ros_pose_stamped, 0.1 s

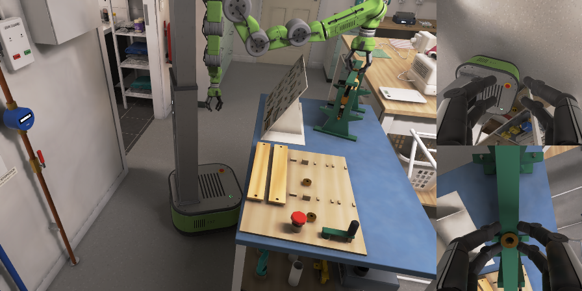R 623 -314 1116, 0 0 -100, 75 -66 0, 21, tips 19 -18 146, 18 19 146, -18 19 146, -18 -18 146. L 135 388 604, -6 -20 -98, 98 19 -10, 40, tips 18 28 147, 18 -27 147, -18 -27 147, -18 27 147. Base. Camera -276 -1438 1574, 20 80 -56, 97 -22 3
right_pose: {position: {x: 0.6226, y: -0.3140, z: 1.1161}, orientation: {x: 0.912, y: 0.410, z: -0.001, w: 0.002}}
right_gripper: {position: 0.0205}
right_thumb: {thumb_x: 0.0192, thumb_y: -0.0177, thumb_z: 0.1459}
right_index: {index_x: 0.0184, index_y: 0.0188, index_z: 0.1457}
right_middle: {middle_x: -0.0184, middle_y: 0.0187, middle_z: 0.1457}
right_ring: {ring_x: -0.0184, ring_y: -0.0179, ring_z: 0.1456}
left_pose: {position: {x: 0.1351, y: 0.3879, z: 0.6038}, orientation: {x: 0.630, y: 0.770, z: -0.096, w: 0.040}}
left_gripper: {position: 0.0396}
left_thumb: {thumb_x: 0.0184, thumb_y: 0.0282, thumb_z: 0.1468}
left_index: {index_x: 0.0184, index_y: -0.0274, index_z: 0.1468}
left_middle: {middle_x: -0.0184, middle_y: -0.0274, middle_z: 0.1468}
left_ring: {ring_x: -0.0184, ring_y: 0.0274, ring_z: 0.1468}
base: {forward: 0.0000, left: 0.0000, turn_left: 0.000}

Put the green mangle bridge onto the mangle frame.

right_pose: {position: {x: 0.6227, y: -0.3137, z: 1.1112}, orientation: {x: 0.913, y: 0.408, z: -0.001, w: 0.002}}
right_gripper: {position: 0.0057}
right_thumb: {thumb_x: 0.0191, thumb_y: 0.0212, thumb_z: 0.1218}
right_index: {index_x: 0.0174, index_y: -0.0323, index_z: 0.1057}
right_middle: {middle_x: -0.0184, middle_y: -0.0323, middle_z: 0.1059}
right_ring: {ring_x: -0.0194, ring_y: 0.0321, ring_z: 0.1066}
left_pose: {position: {x: 0.1348, y: 0.3882, z: 0.6036}, orientation: {x: 0.630, y: 0.770, z: -0.096, w: 0.040}}
left_gripper: {position: 0.0400}
left_thumb: {thumb_x: 0.0184, thumb_y: 0.0286, thumb_z: 0.1469}
left_index: {index_x: 0.0184, index_y: -0.0277, index_z: 0.1469}
left_middle: {middle_x: -0.0184, middle_y: -0.0277, middle_z: 0.1469}
left_ring: {ring_x: -0.0184, ring_y: 0.0277, ring_z: 0.1469}
base: {forward: 0.0000, left: 0.0001, turn_left: 0.000}
